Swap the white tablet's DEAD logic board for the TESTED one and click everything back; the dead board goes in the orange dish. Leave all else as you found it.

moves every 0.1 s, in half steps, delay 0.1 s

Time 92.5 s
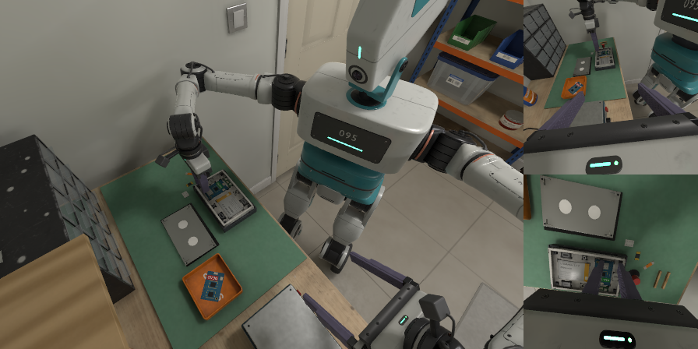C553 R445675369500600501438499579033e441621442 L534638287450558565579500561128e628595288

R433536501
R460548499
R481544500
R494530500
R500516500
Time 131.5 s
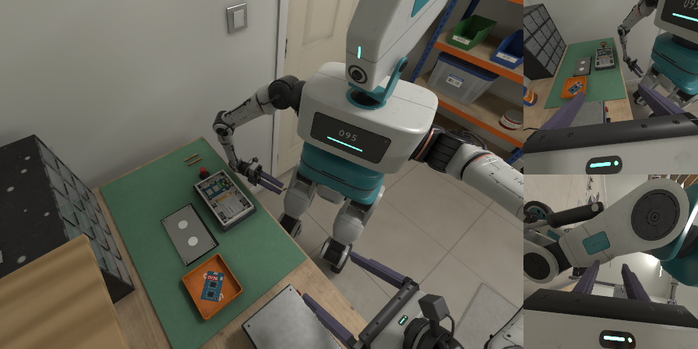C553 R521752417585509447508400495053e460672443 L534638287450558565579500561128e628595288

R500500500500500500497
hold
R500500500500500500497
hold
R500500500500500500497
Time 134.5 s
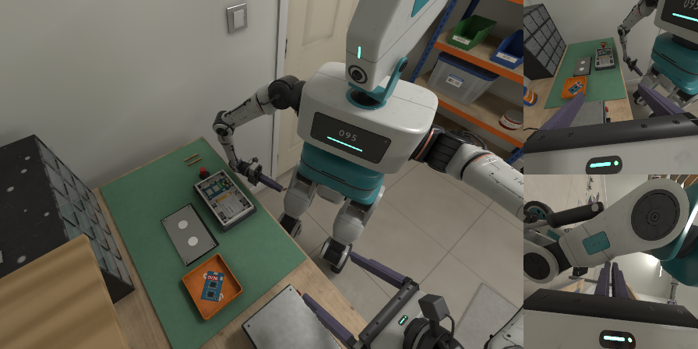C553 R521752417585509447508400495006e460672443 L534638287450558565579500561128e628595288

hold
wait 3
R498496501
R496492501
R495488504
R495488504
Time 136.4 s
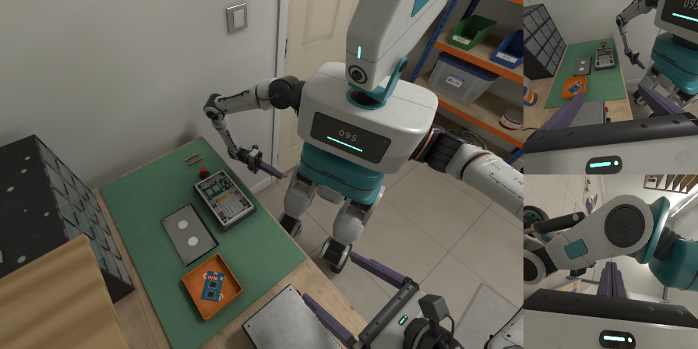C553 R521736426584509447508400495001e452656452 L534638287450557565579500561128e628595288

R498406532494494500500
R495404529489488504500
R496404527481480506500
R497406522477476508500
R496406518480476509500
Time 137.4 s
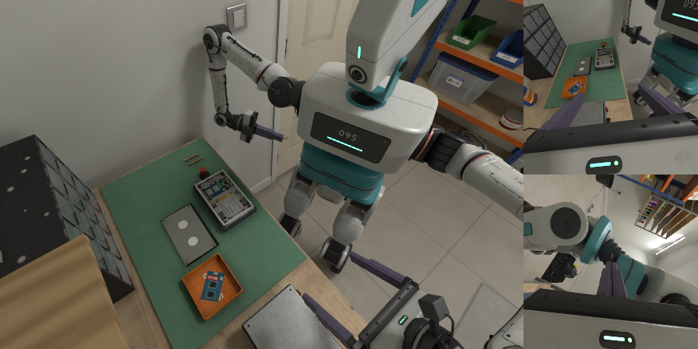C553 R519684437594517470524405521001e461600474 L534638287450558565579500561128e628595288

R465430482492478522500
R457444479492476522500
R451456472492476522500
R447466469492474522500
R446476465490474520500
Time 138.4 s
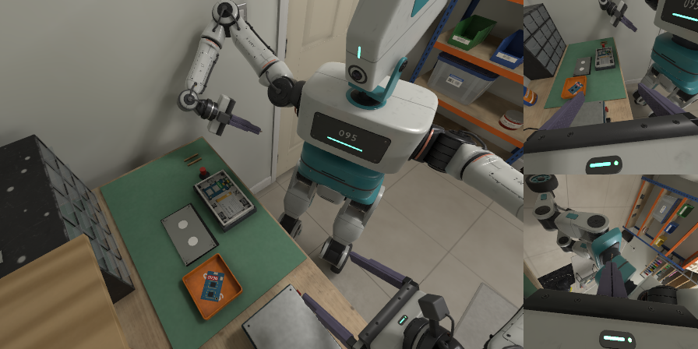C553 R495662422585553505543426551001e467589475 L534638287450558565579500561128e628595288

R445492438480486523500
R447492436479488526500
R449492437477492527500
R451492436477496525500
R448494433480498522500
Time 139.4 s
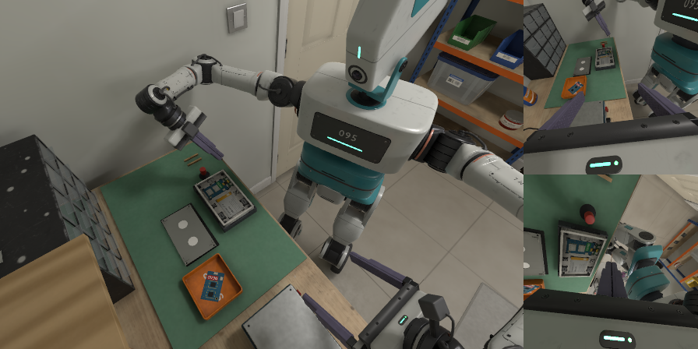C553 R462658385558581495556464575001e445626456 L534638287450558565579500561128e628595288

R430512443511526494500e483514438
R436514454510532492500e490504457
R444518464510534492500e493498473
R451518472510534492500e497500484
R457516479509534490500e499502490
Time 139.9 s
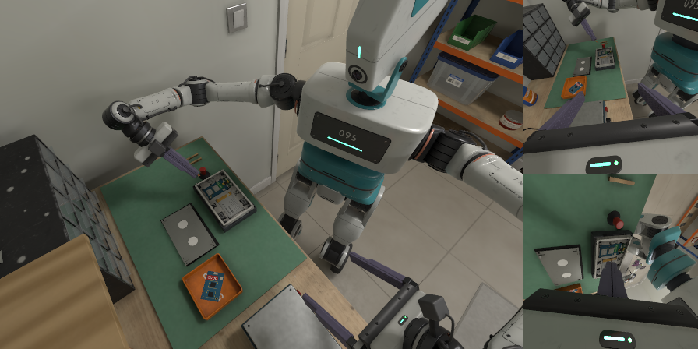C553 R445661371561578488569455557001e441633439 L534638287450558565579500561128e628595288

R461516484509534490500
R466516486509534490500
R469514489509532490500
R472514492509532489500
R475516494509532489500
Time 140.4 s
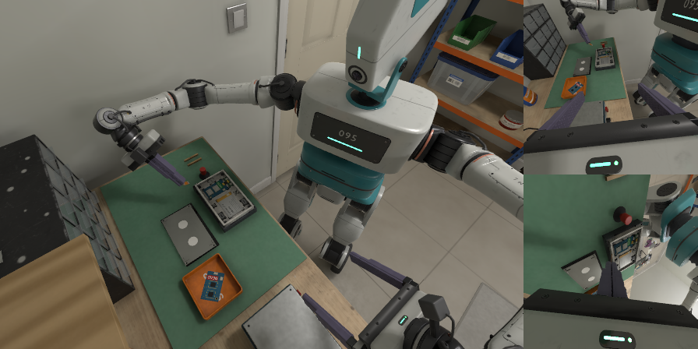C553 R433666365563573474578443526001e440633437 L534638287450558565579500561128e628595288

R473516496511534488500
R473516496511534488500
R476516498509532489500
R478516499509532489500
R479516501509532489500
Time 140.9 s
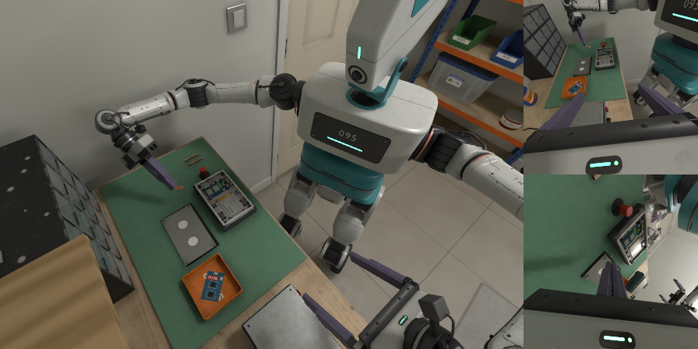C553 R426670364561569461574432496001e441634440 L534638287450558565579500561128e628595288

R477518501509532489500
R480518503509532489500
R480518504509532489500
R482516504506530487500
R483514506507528489500
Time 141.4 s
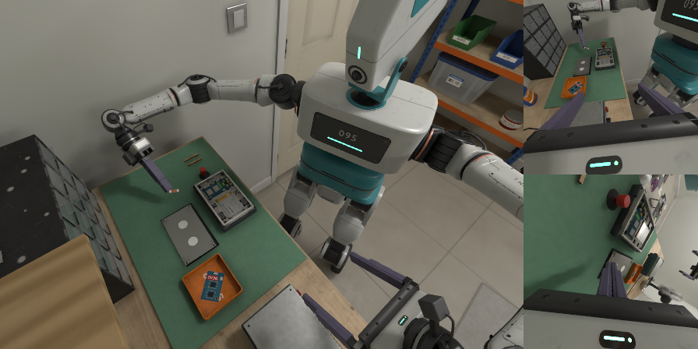C553 R421675365555566449560426469001e442633446 L534638287450557565579500561128e628595288

R485514505508524491500
R487514504506522492500
R487512506504518492500
R489508506504516492500
R492506503503510495500
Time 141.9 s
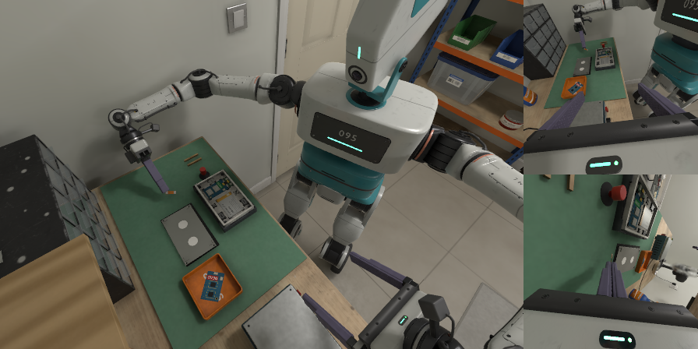C553 R417679366549564441544423453001e444632451 L534638287450557565579500561128e628595288

R496504501502506499500
hold
R500500500500500500500
hold
hold
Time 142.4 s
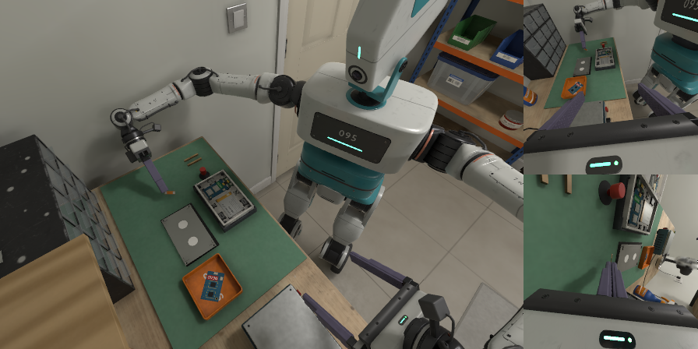C553 R416680367547564439539423449001e444631452 L534638287450558565579500561128e628595288

R502516499492500494500
R503530497486500490500
R503528497491500492500
R501514497497500497500
hold
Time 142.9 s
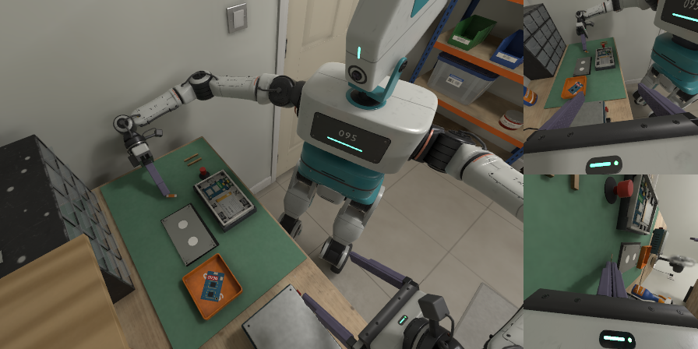C553 R416684366550558435535418454001e444634451 L534638287450558565579500561128e628595288

R500502500500500500507
hold
hold
hold
hold
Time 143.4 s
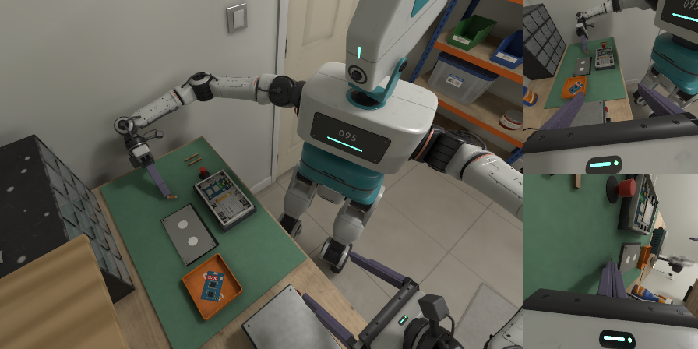C553 R416685366550557435535418455001e444634451 L534638287450558565579500561128e628595288

hold
hold
R499498503
R497498505
R496500506
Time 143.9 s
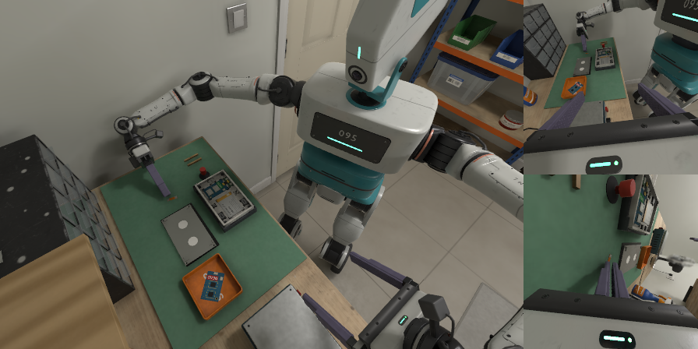C553 R416685366550557435535418455005e444634451 L534638287450558565579500561128e628595288

R494500506
R494498508
R494496508
R496496506
hold
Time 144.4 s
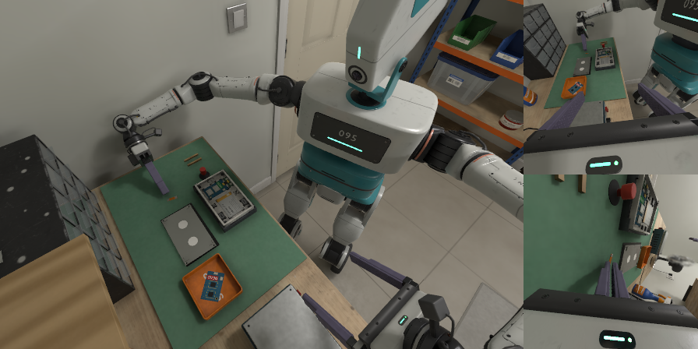C553 R415684368550557435535418455005e444634451 L534638287450558565579500561128e628595288

hold
R500488500506492519500
R502478499513482538515
R504478499515474544500
R502486499513470544500
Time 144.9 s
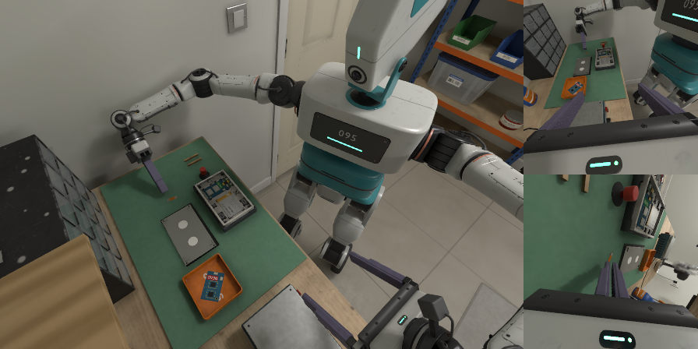C553 R414682368545567441549426454005e444631452 L534638287450558565579500561128e628595288

R501490497511464545500
R502490499510460543500
R503494497510456541500
R503496497509450539500
R504498499508446537500
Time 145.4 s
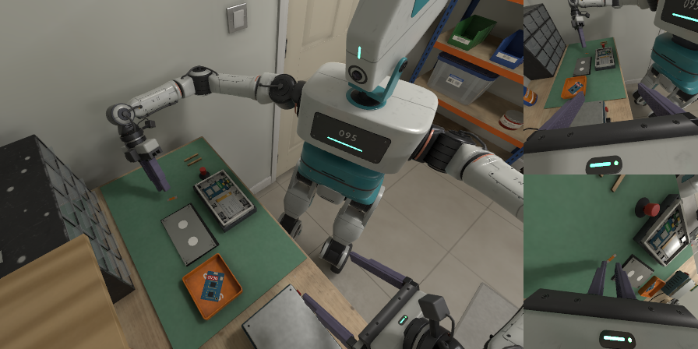C553 R415679368529588463587460473020e443629450 L534638287450558565579500561128e628595288

R504500499510444535500
R504500499510440530500
R505502496510438528500
R505504496511436526500
R504504499511434521500
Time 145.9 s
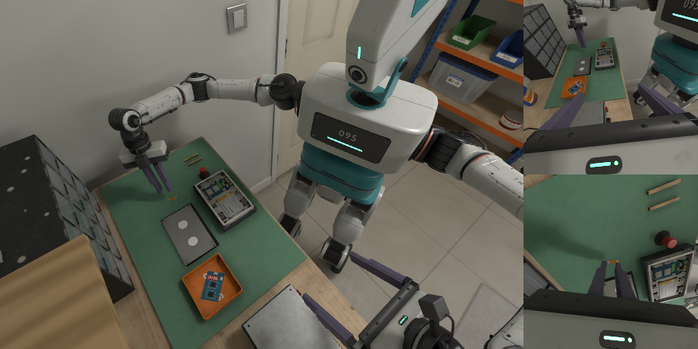C553 R416679367513598483597491524020e441631443 L534638287450558565579500561128e628595288

R504506499510434518500
R504506499510434516500
R503506497508434512500
R503508497510436509500
R504510499506436506500
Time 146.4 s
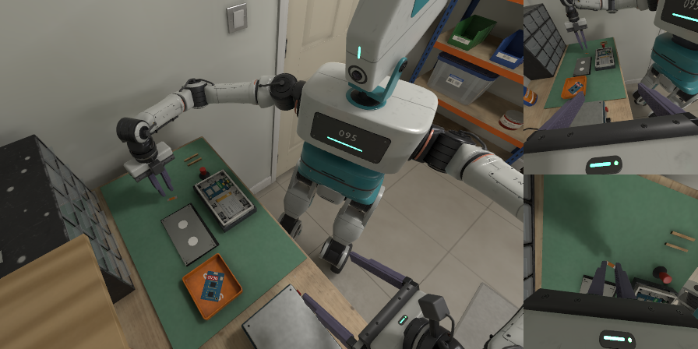C553 R417680367502600497564501577020e440633437 L534638287450558565579500561128e628595288

R504508499503438501500
R504508499500440500500
R503510497500442500500
R504510499500446500500
R503510497500450500500
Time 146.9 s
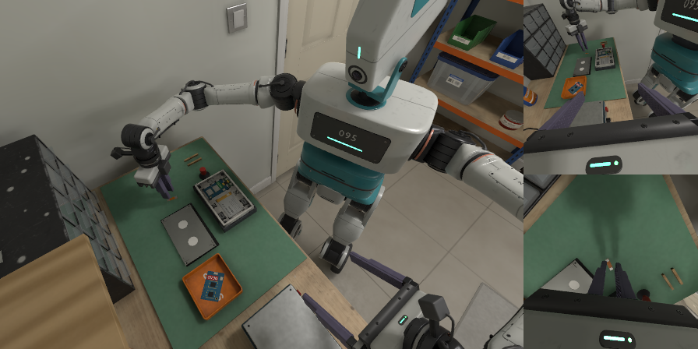C553 R418682366500600500510500599020e440634435 L534638287450558565579500561128e628595288

R502510499500454500500
R502510499500456500500
R502510499500462500500
R502508499500468500500
R502504499500482500500
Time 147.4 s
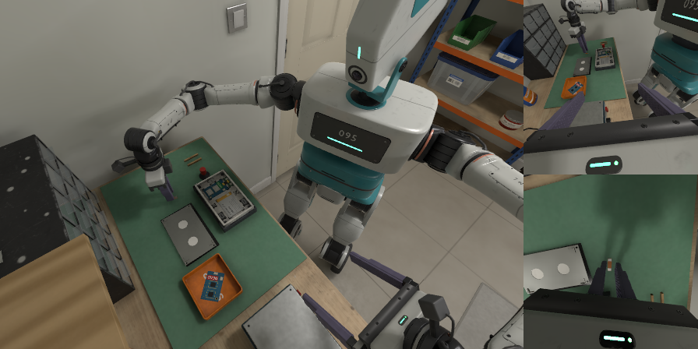C553 R419685366500600500470500596020e440634436 L534638287450558565579500561128e628595288

hold
R499500498500500500500
hold
hold
hold
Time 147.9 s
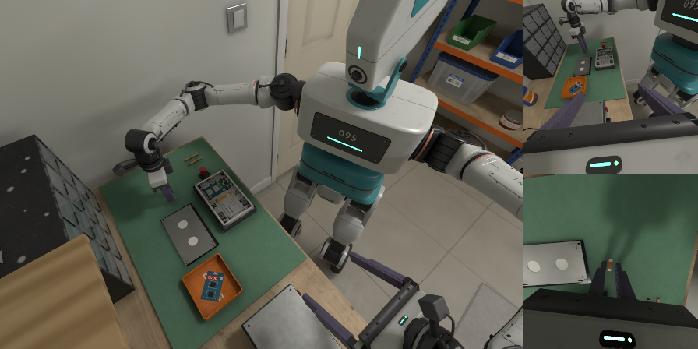C553 R419686366500600500460500592020e440634436 L534638287450558565579500561128e628595288

R499512498
R501522496500500500480
R501518496
R499506498
hold
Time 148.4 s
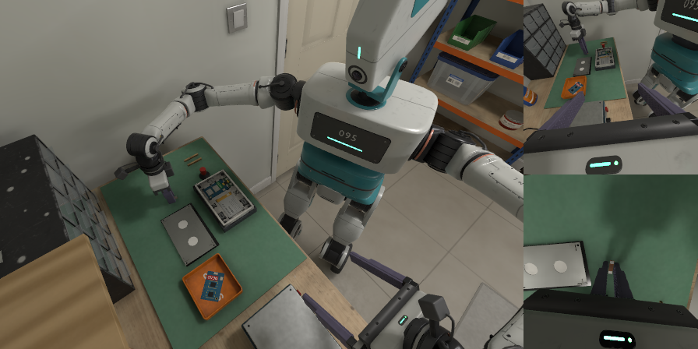C553 R419689365500600500460500592009e440635435 L534638287450558565579500561128e628595288

hold
hold
R501498502500502500500
R503484501500516500500
R511466501500534500500
R532452502500546500500
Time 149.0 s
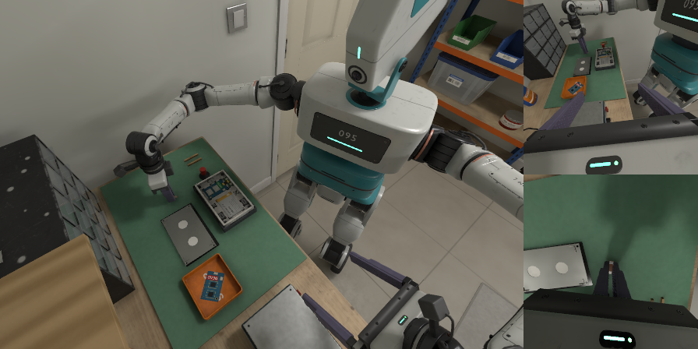C553 R419686365500600500468500595009e440635436 L534638287450558565579500561128e628595288

R556450504500554500500
R580462507500556500500
R595478506499556498500
R604492507501558497500
R604498507501558497500
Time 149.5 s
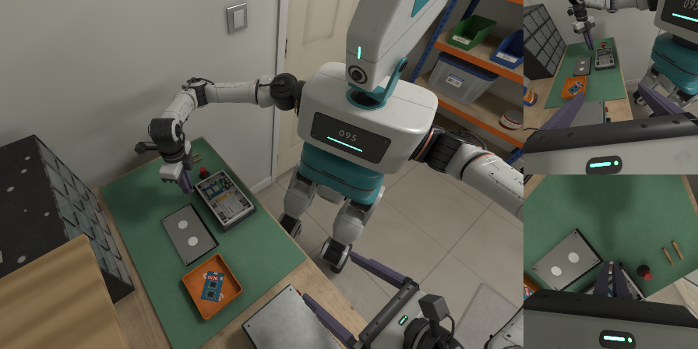C553 R439677366499600500519501598009e440632438 L534638287450557565579500561128e628595288

R597500506499558498500
R589502506499558496500
R575506504501558496500e497490491
R558508504501554497500e497490491
R537510502499542498500e500498494
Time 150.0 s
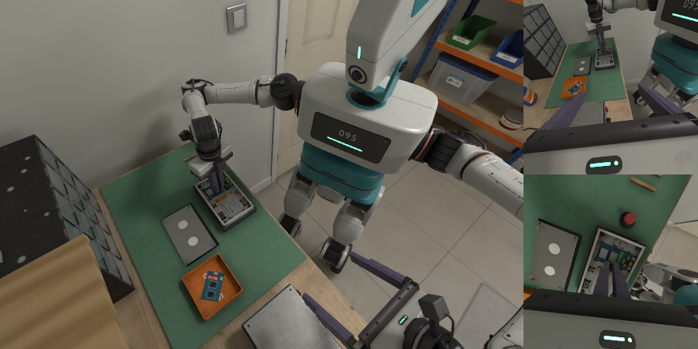C553 R463677368500600500567500574009e440633436 L534638287450558565579500561128e628595288

R520514502499528498500
R506510500
R500504500500504500500
hold
hold
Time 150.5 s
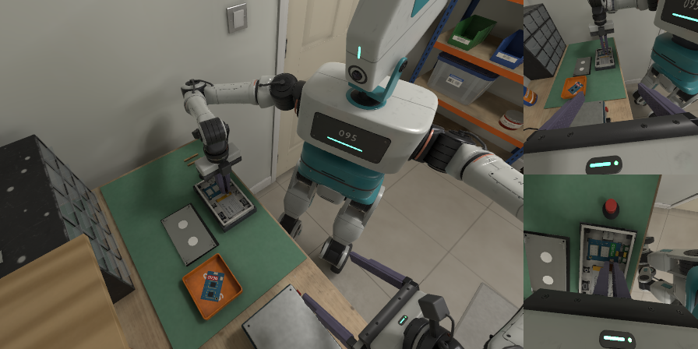C553 R466679369500600500579500561009e440633436 L534638287450558565579500561128e628595288

hold
R500510500
R500520500
R500520500
R500514500
hold
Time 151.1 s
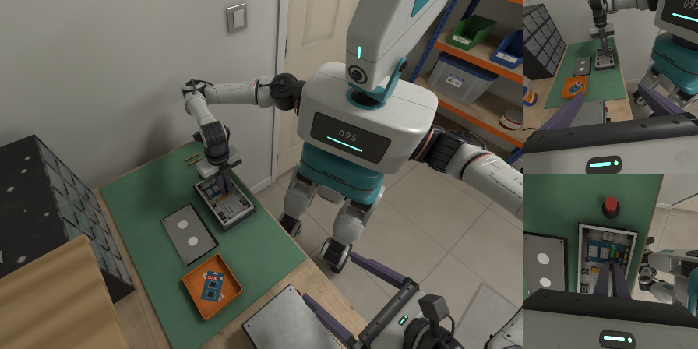C553 R466682369500600500579500561009e440633437 L534638287450558565579500561128e628595288

hold
R500504500
R500502500500500500511
R500500500
hold
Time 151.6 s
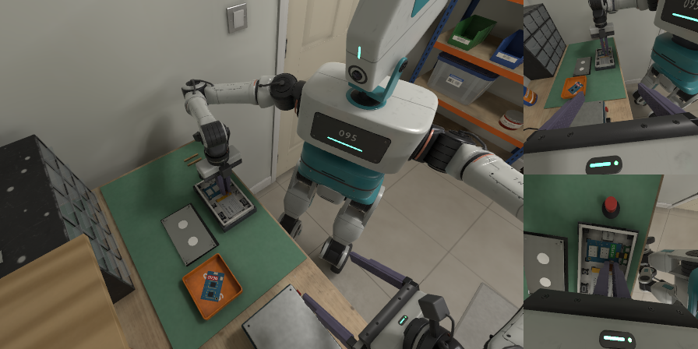C553 R466682369500600500579500561009e440633437 L534638287450557565579500561128e628595288

hold
hold
hold
R500496500500500500524
R499478503
R492460509
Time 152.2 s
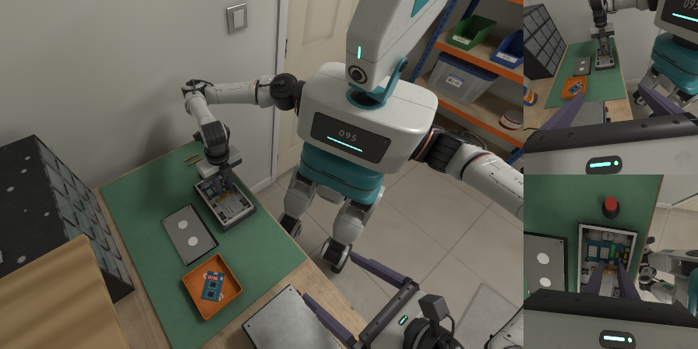C553 R466682369500600500579500561041e440633437 L534638287450558565579500561128e628595288

R468458530
R443466555
R431480570
R429494572
R438502561
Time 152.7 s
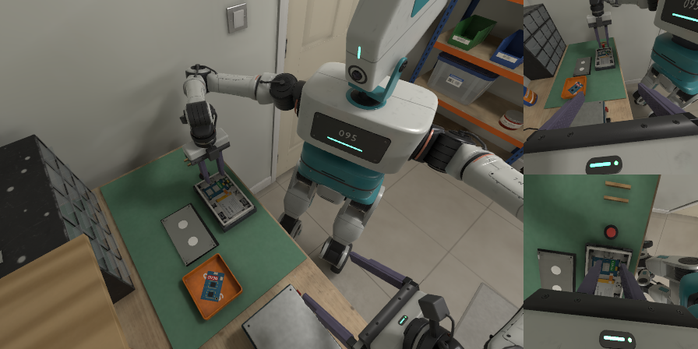C553 R455673379500600500579500561044e443625451 L534638287450557565579500561128e628595288

R451508548
R468516532
R484520516
R494512506
hold
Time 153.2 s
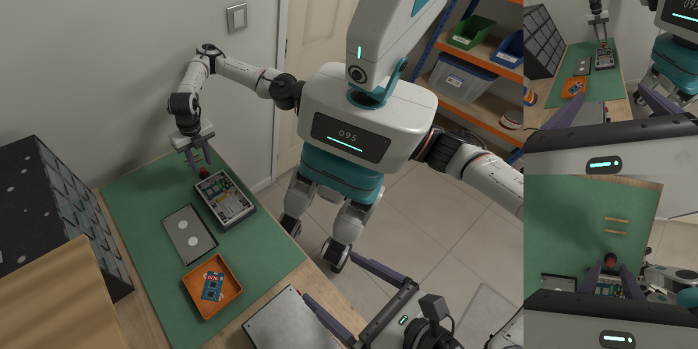C553 R444676391501600500579500561044e451617465 L534638287450557565579500561128e628595288

hold
hold
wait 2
R501500497
hold
hold
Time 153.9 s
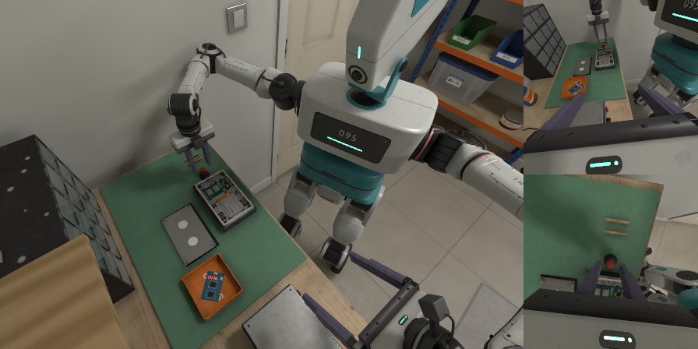C553 R444676391500600500579500561044e451617465 L534638287450558565579500561128e628595288

hold
R500520500
R500540500
R500540500
R500530500
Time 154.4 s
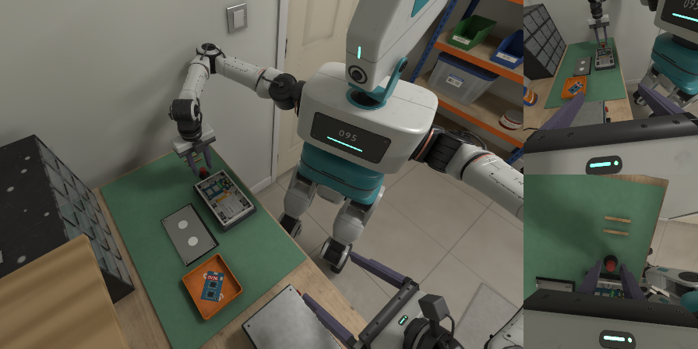C553 R444682391500600500579500561044e451617466 L534638287450558565579500561128e628595288

R500516500
hold
hold
R500500500500500500460
R500500500500500500460
R500500500500500500460
